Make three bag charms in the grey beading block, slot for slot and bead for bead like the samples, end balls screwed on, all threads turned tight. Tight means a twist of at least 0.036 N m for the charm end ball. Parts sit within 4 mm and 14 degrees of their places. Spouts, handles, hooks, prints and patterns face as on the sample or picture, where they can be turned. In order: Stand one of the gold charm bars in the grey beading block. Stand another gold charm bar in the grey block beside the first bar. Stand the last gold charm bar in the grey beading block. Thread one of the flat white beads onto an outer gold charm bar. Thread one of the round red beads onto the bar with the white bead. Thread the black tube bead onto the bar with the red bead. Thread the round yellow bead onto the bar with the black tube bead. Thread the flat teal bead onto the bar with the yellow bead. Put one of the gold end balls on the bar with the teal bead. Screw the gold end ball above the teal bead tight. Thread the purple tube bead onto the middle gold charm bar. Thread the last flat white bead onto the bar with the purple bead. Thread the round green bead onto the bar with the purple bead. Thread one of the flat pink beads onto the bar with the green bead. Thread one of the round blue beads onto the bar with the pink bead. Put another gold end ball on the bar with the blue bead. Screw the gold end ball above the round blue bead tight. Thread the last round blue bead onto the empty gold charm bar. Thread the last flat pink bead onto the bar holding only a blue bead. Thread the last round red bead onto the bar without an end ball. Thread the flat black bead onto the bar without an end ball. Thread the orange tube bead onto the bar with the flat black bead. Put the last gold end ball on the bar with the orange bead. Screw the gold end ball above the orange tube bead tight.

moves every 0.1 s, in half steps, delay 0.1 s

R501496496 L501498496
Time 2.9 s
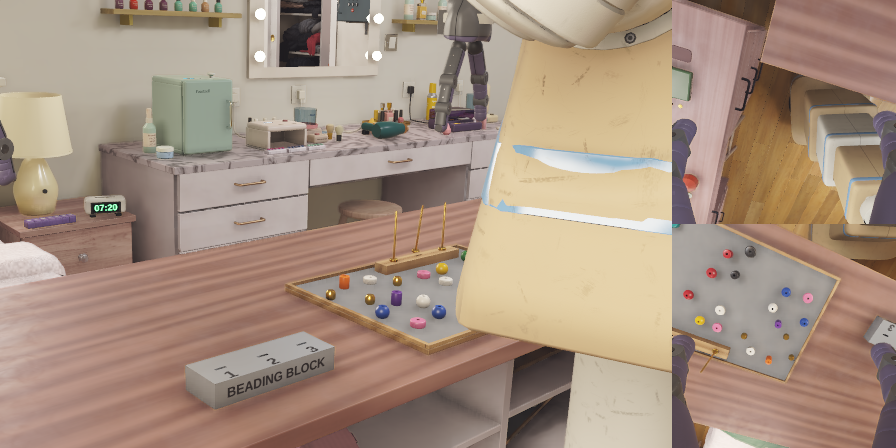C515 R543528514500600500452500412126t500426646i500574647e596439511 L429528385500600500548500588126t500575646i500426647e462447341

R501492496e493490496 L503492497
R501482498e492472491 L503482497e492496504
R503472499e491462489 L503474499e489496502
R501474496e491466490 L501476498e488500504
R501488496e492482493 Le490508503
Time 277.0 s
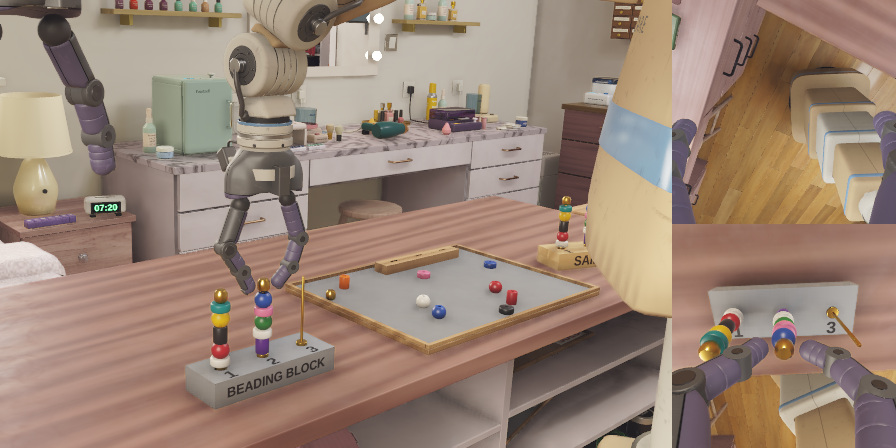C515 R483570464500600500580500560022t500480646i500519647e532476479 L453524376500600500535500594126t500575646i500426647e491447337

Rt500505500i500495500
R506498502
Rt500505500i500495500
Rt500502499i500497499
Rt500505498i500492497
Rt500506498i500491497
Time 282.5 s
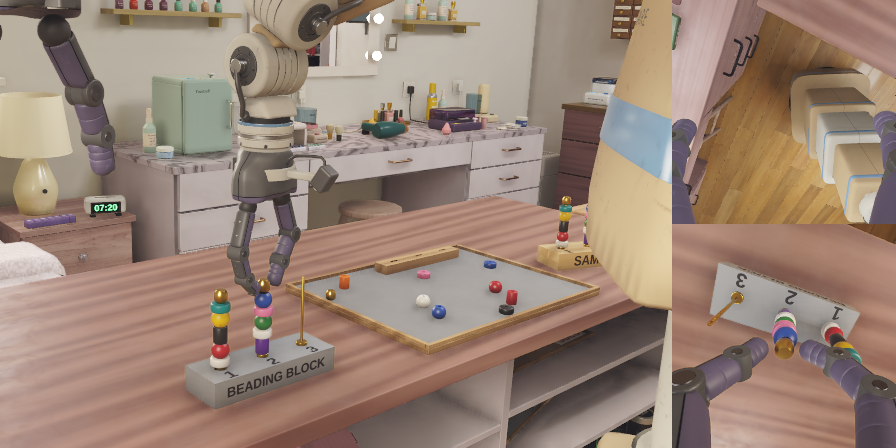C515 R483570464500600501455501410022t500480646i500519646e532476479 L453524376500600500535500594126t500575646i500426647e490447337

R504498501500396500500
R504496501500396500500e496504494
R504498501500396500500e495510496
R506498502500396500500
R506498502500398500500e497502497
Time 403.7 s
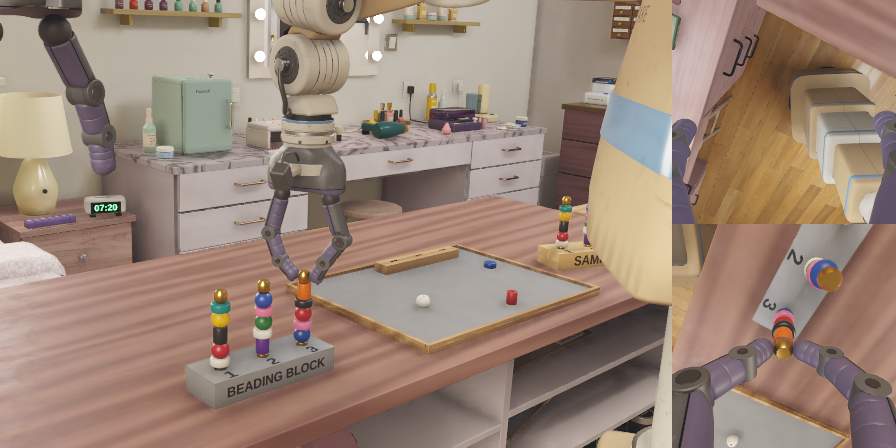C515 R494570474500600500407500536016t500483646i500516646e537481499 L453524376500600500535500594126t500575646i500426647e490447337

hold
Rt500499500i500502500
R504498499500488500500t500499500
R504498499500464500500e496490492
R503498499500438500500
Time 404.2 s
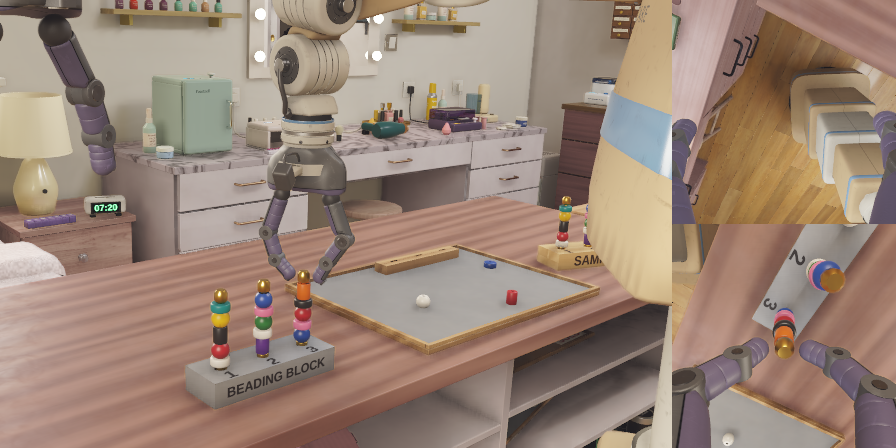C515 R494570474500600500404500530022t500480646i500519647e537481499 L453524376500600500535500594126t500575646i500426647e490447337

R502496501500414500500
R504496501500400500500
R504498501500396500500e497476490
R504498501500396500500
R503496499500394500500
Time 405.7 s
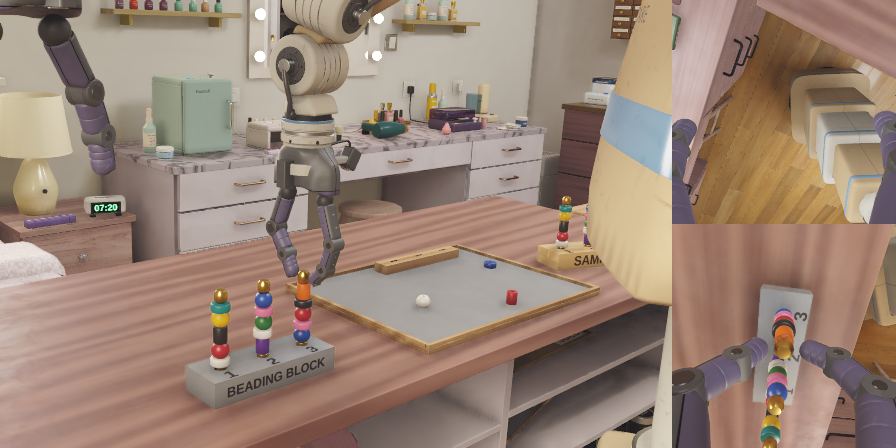C515 R494570474500600500584500446022t500480646i500519647e536471495 L453524376500600500535500594126t500575646i500426647e490447337

R502496501500392500500e498504495
R502498501500396500500e499504497
R502498501500396500500e499502497
R504498499500396500500e498502495
R504496499500394500500e498502495
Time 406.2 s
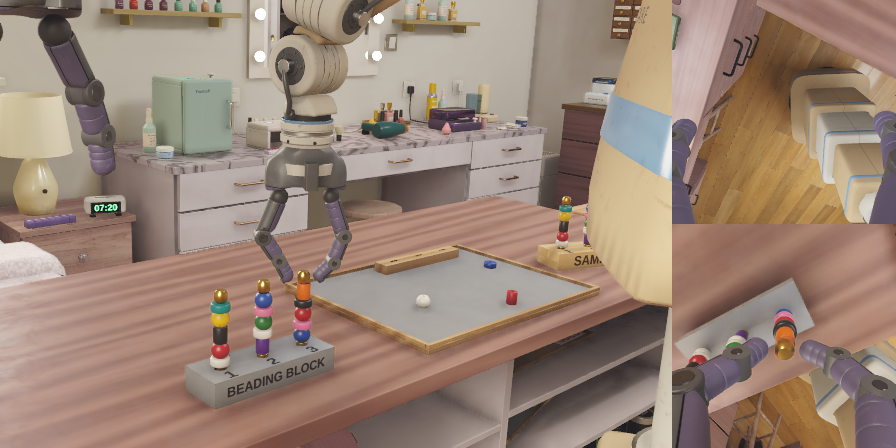C515 R494570474500600500592500540022t500480646i500519647e536471495 L453524376500600500535500594126t500575646i500426647e490447337

R504496499500394500500e498508499
R504498501500404500500
R504498501500424500500e499502497
R502496501500450500500
R504498501500478500500
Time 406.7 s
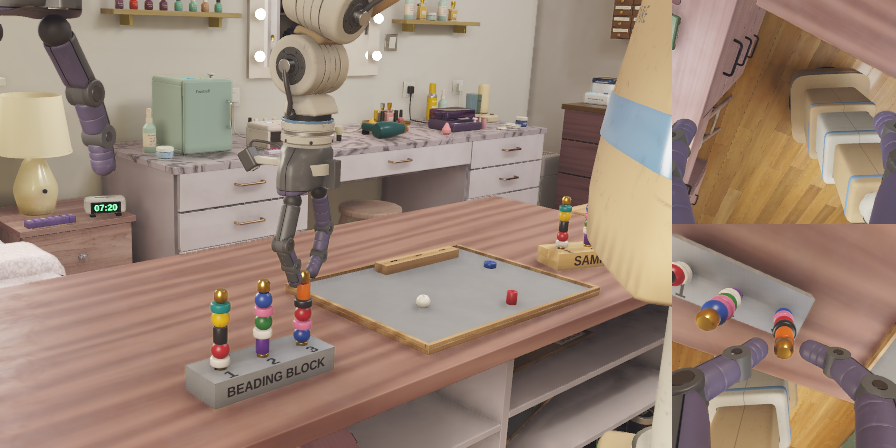C515 R494570474500600500540500592022t500480646i500519647e536471495 L453524376500600500535500594126t500575646i500426647e490447337

hold
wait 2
Rt500504500i500495500
hold
Rt500504500i500495500
Rt500504500i500496500
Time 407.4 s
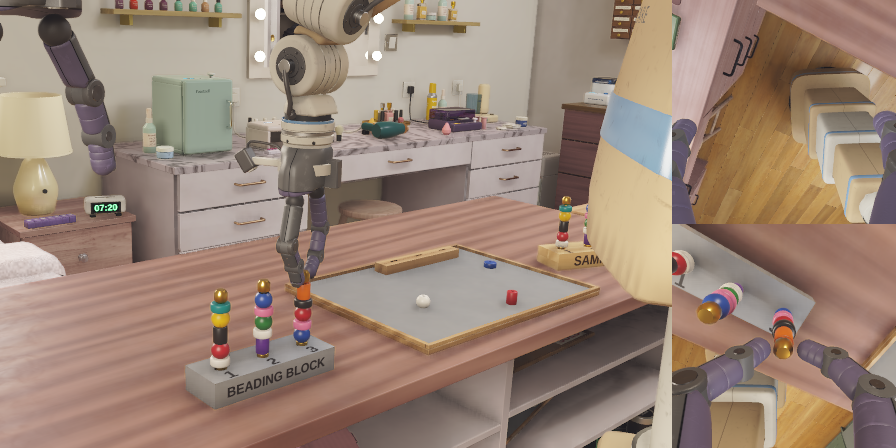C515 R494570474500600500537500593015t500483646i500516647e536470495 L453524376500600500535500594126t500575646i500426647e490447337

Rt500506498i500490497
Rt500515493i500477489
Rt500524487i500466479
Rt500522489i500468481
R503496499500512500500i500469482
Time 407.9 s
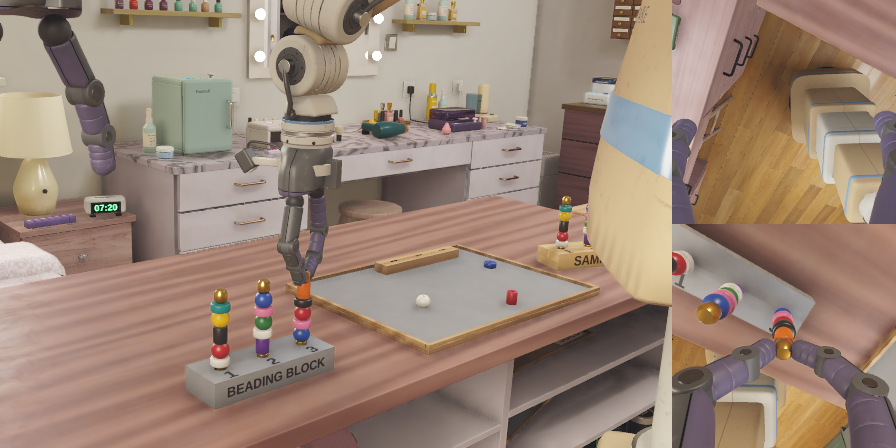C515 R494570474500600500537500593008t500487645i500512646e536470495 L453524376500600500535500594126t500575646i500426647e490447337

R503496499500534500500
R504498499500560500500
R504498501499584502500
R504496499499598502500
R504496499500602500500
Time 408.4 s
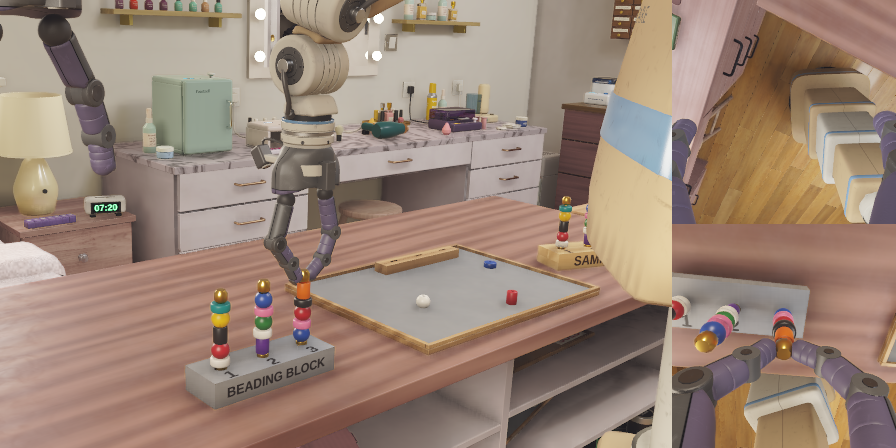C515 R494570474500600500577500564008t500487645i500512646e537473496 L453524376500600500535500594126t500575646i500426647e490447337

R502498501500602500500
R503498499500600500500
R504498499500604500500e498514499
R504498501500600500500
R503498499500602500500e496500494
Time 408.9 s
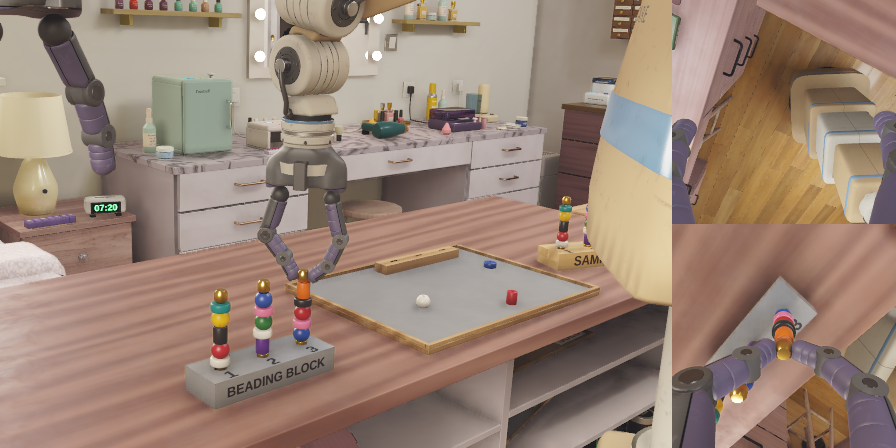C515 R494570474500600500597500475008t500487645i500512646e537478498 L453524376500600500535500594126t500575646i500426647e490447337

R504496501500602500500t500520490i500470483
R504496501500602500500e499502496
R504498501500602500500e498500495
R503496499500592500500
R503496499500576500500e495502496
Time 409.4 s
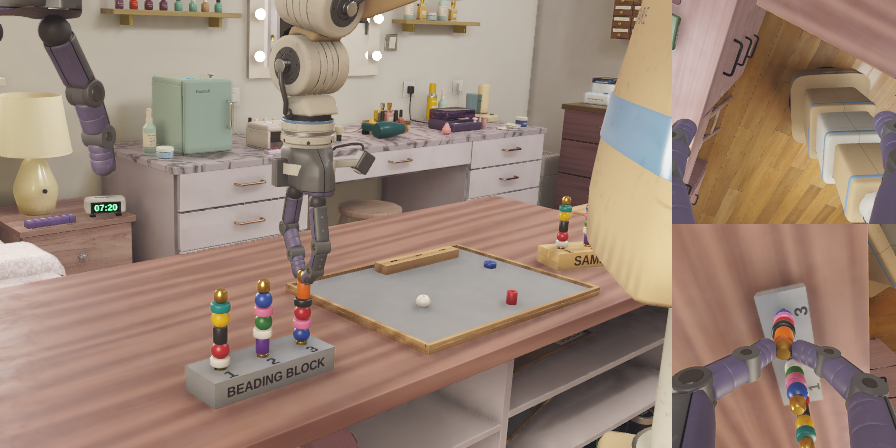C515 R494570474500600500538500408008t500487645i500512646e537478498 L453524376500600500535500594126t500575646i500426647e490447337

R504498501500550500500
R504498501502522501500
hold
R504498499500500500500
hold
R504498501500510500500
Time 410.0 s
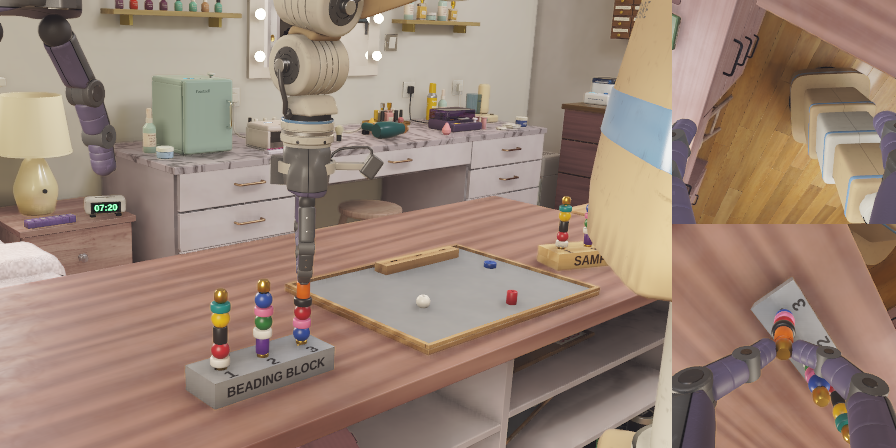C515 R494570474500600500509500400008t500487645i500512646e537479498 L453524376500600500535500594126t500575646i500426647e490446337

R504498501500528500500e498498495
R502498501500540500500
R503496499500544500500e496496494
R504498499500536500500
hold
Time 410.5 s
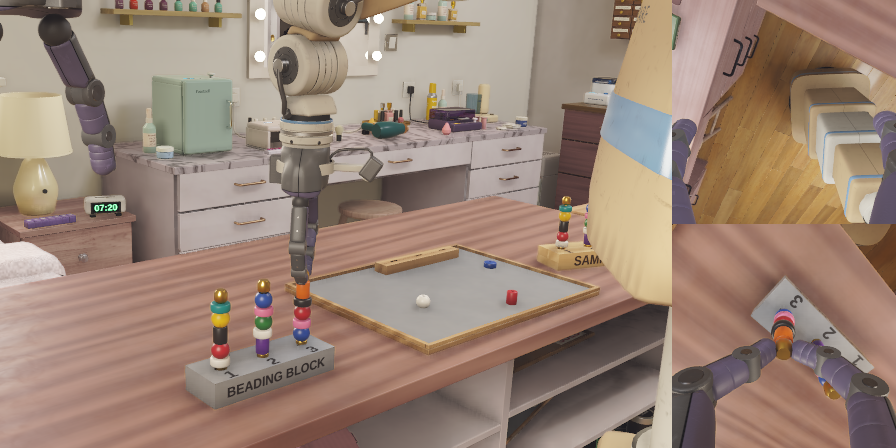C515 R494570474500600500480500402008t500487645i500512646e537478498 L453524376500600500535500594126t500575646i500426647e490446337

hold
hold
R504496501499510502500
R504496501499520502500
R504498499500526500500
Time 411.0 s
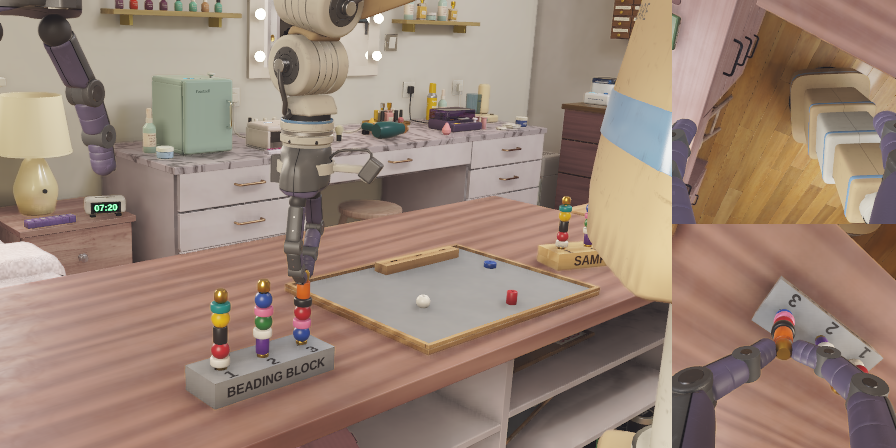C515 R494570474500600500474500403008t500487645i500512646e537478498 L453524376500600500535500594126t500575646i500426647e490447337

R503498499500524500500
R503496499500514500500e496496492
hold
hold
hold
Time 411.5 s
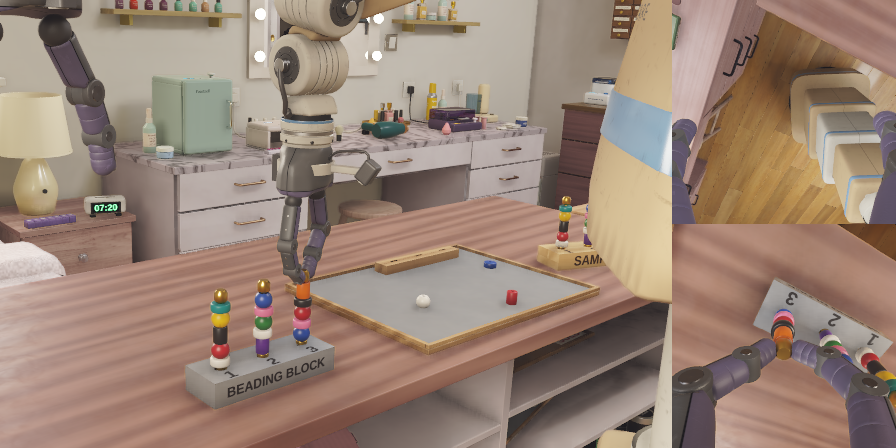C515 R493570474500600500459500409008t500487645i500512646e537478498 L453524376500600500535500594126t500575646i500426647e490447337

R504498501500508500500
R504498501500514500500
R504496501500514500500
R504496501500514500500
hold
